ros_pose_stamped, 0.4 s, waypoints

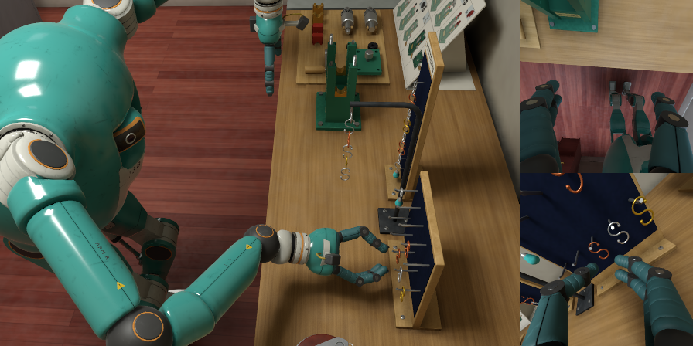R 659 -216 87, 96 7 -27, -13 -76 -63, 23, tips 0 -20 146, 12 20 147, -12 20 147. L 434 200 229, 0 0 -100, 0 -100 0, 126, tips 0 75 145, 12 -74 147, -12 -74 147. Base. Camera 514 -759 940, -9 66 -74, 100 7 -6
right_pose: {position: {x: 0.6591, y: -0.2164, z: 0.0874}, orientation: {x: -0.755, y: 0.255, z: -0.559, w: 0.232}}
right_gripper: {position: 0.0229}
right_thumb: {thumb_x: 0.0000, thumb_y: -0.0202, thumb_z: 0.1458}
right_index: {index_x: 0.0115, index_y: 0.0198, index_z: 0.1470}
right_middle: {middle_x: -0.0115, middle_y: 0.0197, middle_z: 0.1466}
left_pose: {position: {x: 0.4341, y: 0.2004, z: 0.2287}, orientation: {x: 1.000, y: 0.000, z: 0.000, w: 0.000}}
left_gripper: {position: 0.1261}
left_thumb: {thumb_x: 0.0000, thumb_y: 0.0751, thumb_z: 0.1454}
left_index: {index_x: 0.0115, index_y: -0.0741, index_z: 0.1465}
left_middle: {middle_x: -0.0115, middle_y: -0.0741, middle_z: 0.1465}
base: {forward: 0.0000, left: 0.0000, turn_left: 0.000}

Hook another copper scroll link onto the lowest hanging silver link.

right_pose: {position: {x: 0.6848, y: -0.2169, z: 0.0886}, orientation: {x: -0.750, y: 0.260, z: -0.561, w: 0.234}}
right_gripper: {position: 0.0228}
right_thumb: {thumb_x: 0.0000, thumb_y: -0.0202, thumb_z: 0.1459}
right_index: {index_x: 0.0115, index_y: 0.0200, index_z: 0.1471}
right_middle: {middle_x: -0.0115, middle_y: 0.0201, middle_z: 0.1466}
base: {forward: 0.0002, left: -0.0001, turn_left: 0.000}
